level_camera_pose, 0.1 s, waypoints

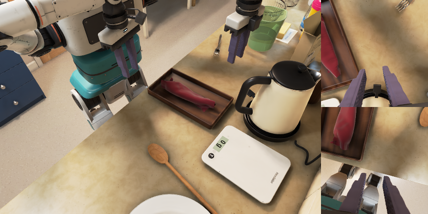R -128 521 605, 7 100 -5, -56 0 -83, 36. L 237 523 658, 0 100 0, 76 0 66, 36. Base. Camera 672, -4 77 64, 100 5 0
R468630401507600495444500417036 L559631414500600500576500566036 B500500500

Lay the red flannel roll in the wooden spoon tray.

done
